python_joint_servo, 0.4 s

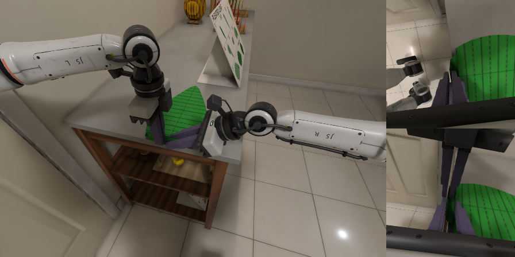R joints 80 26 -95 98 -82 28 -23, 460 129 17, 9 82 -57, 99 -10 2, 22. L joints 94 39 -90 103 -87 92 -32, 453 164 30, 0 0 -100, 100 -9 0, 7. Torso joints 236. Base. Head 10 46. Camera 149 14 407, 69 12 -72, 17 -99 0
right.servo_j([1.394, 0.458, -1.656, 1.717, -1.437, 0.494, -0.405])
right.gripper.move(0.022)
left.servo_j([1.636, 0.687, -1.566, 1.792, -1.511, 1.610, -0.554])
left.gripper.move(0.007)
torso.move(0.236)
base.move(0.000, 0.000, 0.000)
head.move(0.170, 0.799)

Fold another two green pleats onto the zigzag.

right.servo_j([1.388, 0.452, -1.651, 1.709, -1.414, 0.511, -0.413])
right.gripper.move(0.013)
left.servo_j([1.643, 0.686, -1.560, 1.786, -1.503, 1.618, -0.558])
left.gripper.move(0.009)
